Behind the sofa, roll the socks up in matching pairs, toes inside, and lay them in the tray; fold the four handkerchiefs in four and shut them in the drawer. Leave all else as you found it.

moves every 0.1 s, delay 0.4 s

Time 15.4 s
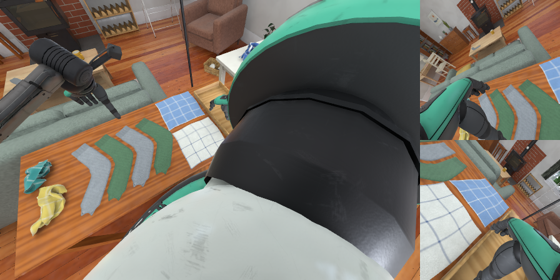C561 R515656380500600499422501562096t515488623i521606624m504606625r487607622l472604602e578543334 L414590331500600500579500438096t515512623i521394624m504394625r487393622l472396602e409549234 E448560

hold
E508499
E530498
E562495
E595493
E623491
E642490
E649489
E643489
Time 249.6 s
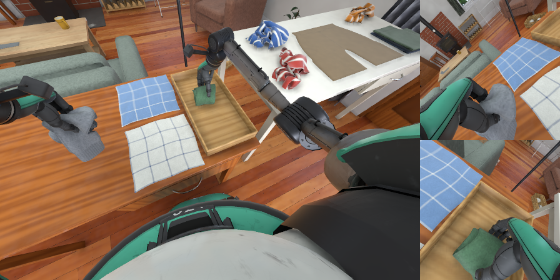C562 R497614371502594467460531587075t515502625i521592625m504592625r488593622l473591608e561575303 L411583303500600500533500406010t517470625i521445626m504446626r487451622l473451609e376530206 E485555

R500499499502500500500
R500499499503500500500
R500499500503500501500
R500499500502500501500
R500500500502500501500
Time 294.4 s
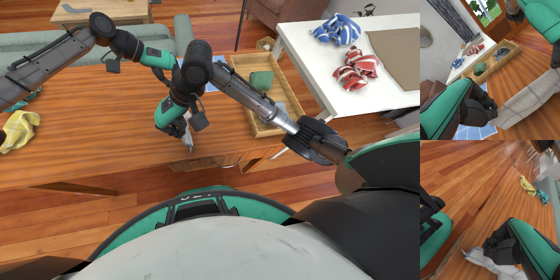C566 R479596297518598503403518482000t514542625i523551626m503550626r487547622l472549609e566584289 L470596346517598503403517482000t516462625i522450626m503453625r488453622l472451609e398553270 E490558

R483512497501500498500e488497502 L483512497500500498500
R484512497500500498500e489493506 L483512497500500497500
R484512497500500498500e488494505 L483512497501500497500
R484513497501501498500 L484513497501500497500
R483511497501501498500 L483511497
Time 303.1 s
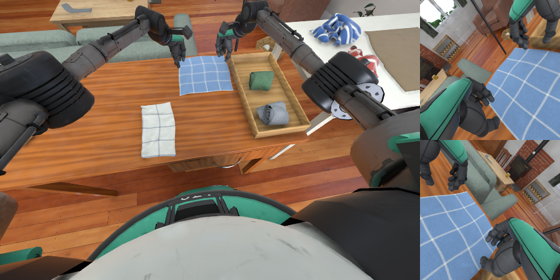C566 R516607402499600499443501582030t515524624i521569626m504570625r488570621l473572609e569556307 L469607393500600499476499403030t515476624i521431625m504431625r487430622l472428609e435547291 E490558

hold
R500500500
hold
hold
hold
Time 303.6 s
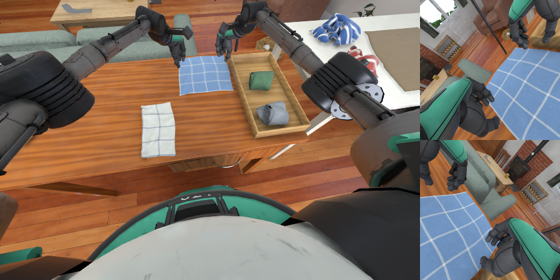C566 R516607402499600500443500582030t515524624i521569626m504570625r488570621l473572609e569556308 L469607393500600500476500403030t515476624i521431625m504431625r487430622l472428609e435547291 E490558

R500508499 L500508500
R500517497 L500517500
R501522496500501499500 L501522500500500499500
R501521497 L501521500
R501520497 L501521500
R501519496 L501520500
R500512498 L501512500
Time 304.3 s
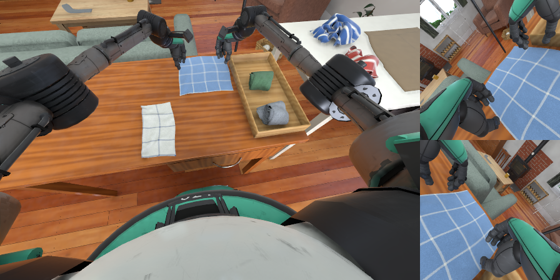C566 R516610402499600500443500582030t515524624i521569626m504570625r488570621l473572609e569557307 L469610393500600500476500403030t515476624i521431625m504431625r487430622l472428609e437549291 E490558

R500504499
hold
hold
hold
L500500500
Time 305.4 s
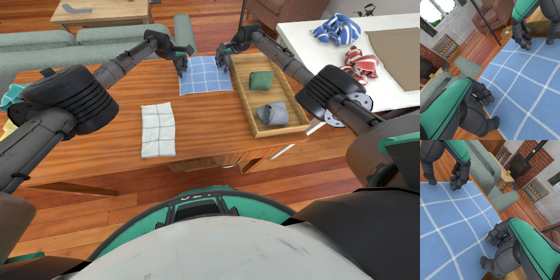C566 R517621400500600500444500583030t515524624i521569626m504570625r488570621l473572609e568561306 L469621393500600500476500403030t515476624i521431625m504431625r487430622l472428609e444552291 E490558

L500503499
R500502500 Lm500499500
R500501500
hold
hold
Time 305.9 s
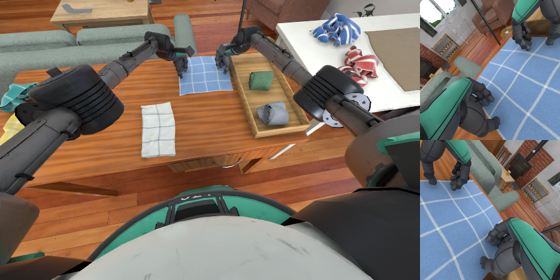C566 R517622400500600500444500583030t515524624i521569626m504570625r488570621l473572609e567562306 L469622394501600500476500403030t515476624i521431625m504431625r487430622l472428609e447552291 E490558

Rt500505500i500494500m500495500r500496500l500495500 Lt501496500i500504500m500504500r500505500l500505500
R500502500 L499503500
R500503500i500493500m500495500r500496500l500495500 Lm500504500r500505500l500505500
Rt500504500i500493499m500495500r500496500l500495500 Lt500496500i500504500m500504500r500505500l500505500
R501504500t500504500i500493499m500495500r500496500l500495500 L500504500t500496500m500504500r500505500l500505500
Ri500493499m500495500r500496500l500495500 Li500504500m500504500r500505500l501505500
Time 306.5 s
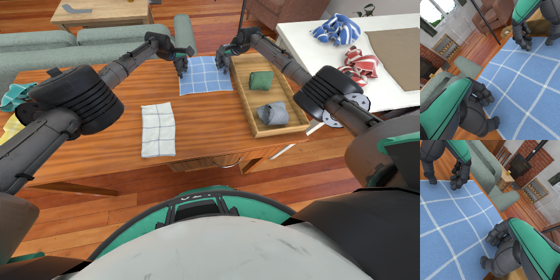C566 R517622400500600500444500583026t515526624i521567626m504567626r488568621l472570609e567562306 L470622394500600500476500403028t515475624i521432625m504432625r487432622l472430609e446552291 E490558

Rt500504500i500495500m500494500r500496500l500495500 Lt500496500i500504500m500504500r500505500l501505500
Rt500504500i500496500m500494500r500496500l500495500 Lt500496500i500504500m500504500r500505500l500505500
Rt500504500i500496500m500494500r500496500l500495500 Lt500495500i500504500m500504500r500506500l500505500
Rt500505500i500495500m500494500r500496500l500495500 Lt500495500i500504500m500505500r500506500l500505500
Rt500505500i500495500m500494500r500496500l500495500 Lt501495500i500504500m500504500r500506500l500505500
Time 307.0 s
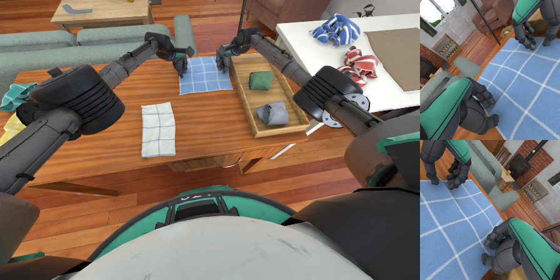C565 R517622400500600500444500583013t515531624i521558625m504560626r488562621l472562609e567562306 L469622394501600500476500403018t515471624i521438625m504438625r487440622l472438609e447552291 E490558

Rt500505500i500495500m500494500r500496500l500495500 Lt501494500i500504500m500505500r500506500l500505500
Rt500505500i500495499m500495500r500495500l500495500 L499503501t501494500i500505500m500505500r501505500l500505500
Rt500506500r500495500l500496500 Lt500494500i500505500m500505500l500505500
Rt501508498m500497499r500494500 L500504501t500494500i500505500m500505500
R501504500500500500500t502521492i499489495m501493496r500495500 Lt500494500i500506499m500505500
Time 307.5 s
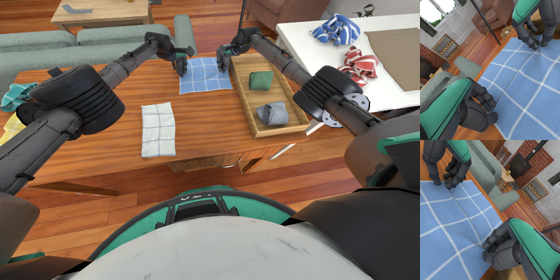C565 R517622400500600500444500583000t515536625i521551626m504551626r488556621l472554609e567562306 L470622394501600500476500403007t515466625i521444625m504445625r487449622l472446609e447552291 E490558

Rt504532485i498483492m501490494 Lt500493500i500505499m500502500
Rt505536482i497481490m501489493 L499504500t502484495i499509497m500504498
R501504501t505535483i497482491 Lt503471488i498516494m501508496
R501505501 Lt505463480i497521490m501511494
Rm499490495 Lt504464481
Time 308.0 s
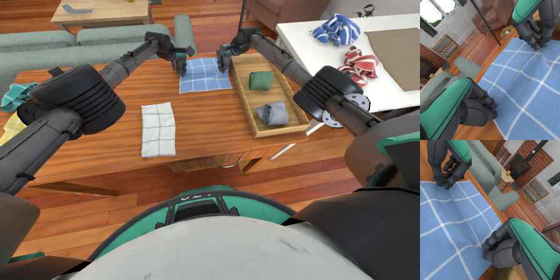C565 R517622401500600501444500583000t515537625i522550625m504549626r488549622l472549609e567562306 L470622394501600500476500403000t515462626i521448626m504450626r488453622l472451609e447552291 E490558

Lt504465482
Rt504528485
Rm498491495
L499504500t504468483i496522490
hold
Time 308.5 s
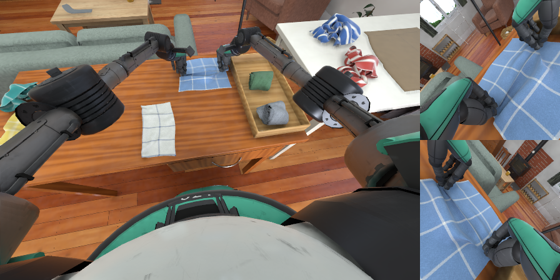C565 R516622401500600501444499583000t515544623i521549625m507547625r488547622l472549609e567562306 L470622394501600500476500403000t516457625i523448626m505452625r488453622l472451609e446552291 E490558

hold
hold
hold
hold
hold
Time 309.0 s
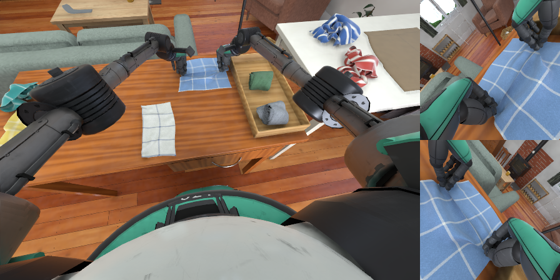C565 R516622400500600501444499583000t515544623i521549625m506547625r488547622l472549609e567562306 L470622394501600500476500403000t515456624i522447627m505452625r488453622l472451609e447552291 E490558

L499505500
hold
hold
hold
hold
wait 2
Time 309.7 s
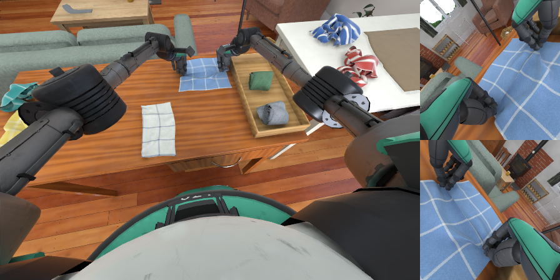C565 R516622401500600501444499583000t514544623i521549625m506547625r488547622l472549609e567562306 L470622394501600500476500403000t516456624i522447627m505452625r488453622l472451609e448552291 E490558

hold
R501493501 L498494499
R501481501 L498483499500499501500
R500472501 L498474499
R499471498 L500472498
R500471498 L500472498
R500472499499499500500 L501473498499500500500
R500471499t504523489i498486493m499496496r500504500l500504500 L500471498
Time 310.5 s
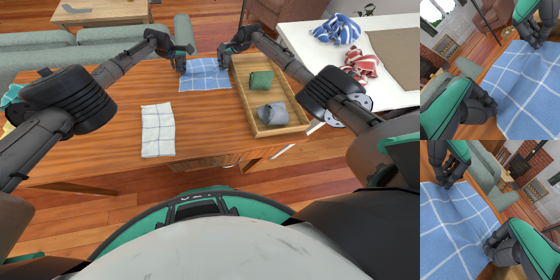C566 R517620400500600500444500583000t514545623i521550625m506547625r488547622l472549609e568561306 L469620393500600500476500403000t516456624i522447627m505452625r488453622l472451609e441552291 E490558

R500469498 L500469497
R500468496t504521489 L500469494
R500471494t502515493i495494497m500495497l500501500 L502471492e485487499
R501479492t501510495i496496499m500496498 L502479490
R501488490t500502498i497499500m499498499 L502487488
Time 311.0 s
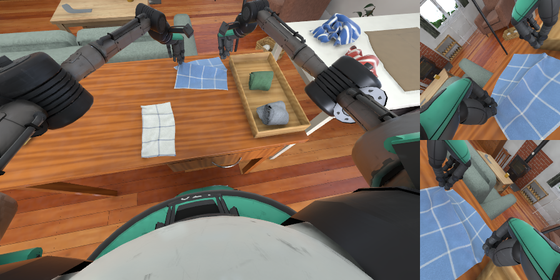C566 R517606400500600500443500582000t514545623i521550625m506547625r488547622l472549609e572557307 L470605393500600500477500403000t516456624i522447627m505453625r488453622l472451609e433547291 E490558

R502495487t500494501i499501500m499500500 L503494484
R503497482t500494501i499501500e518501493 L504497481
R504498476t500496501 L504499475
R505499471i501503501 L505498471
R506500467t500497500 L506500467
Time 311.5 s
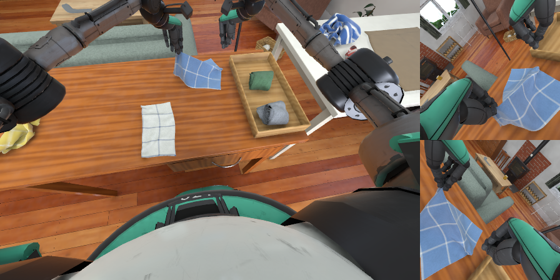C566 R517591397500600500443500582000t514549621i523548625m504550625r488551622l472553609e576554307 L470591389500600500477500403000t516456624i522447627m505453625r488453622l472451609e425542290 E490558

R505500468m499501501 L506500467
R503500479i501503501 L504500478
R501500492t499497501 L501500492
Rt500497501 L500501499
Ri501503501
